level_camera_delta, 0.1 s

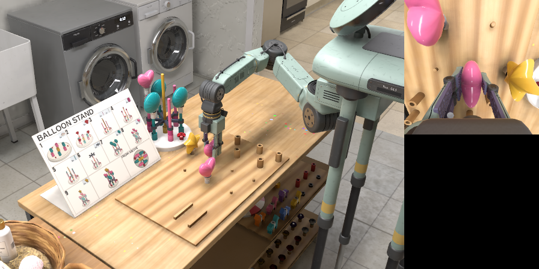R 30 999 1449, 0 100 0, -79 0 62, 34. Base. Camera 1068, 0 54 84, 100 1 0

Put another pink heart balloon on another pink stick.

R500492500500500500466
